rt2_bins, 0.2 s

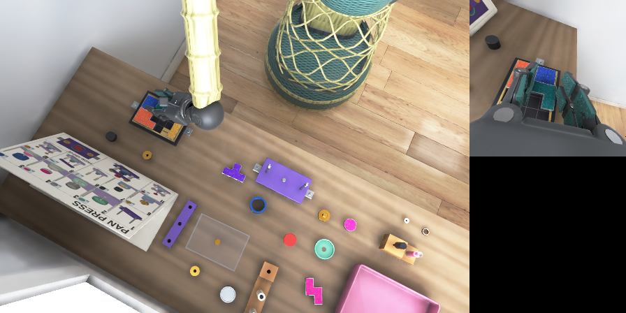R 726 -497 866, -15 -77 -62, -98 19 1, 46. Camera 1055 -162 1933, -21 -6 -98, -28 96 0

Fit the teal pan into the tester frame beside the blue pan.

0 130 128 126 129 126 128 171
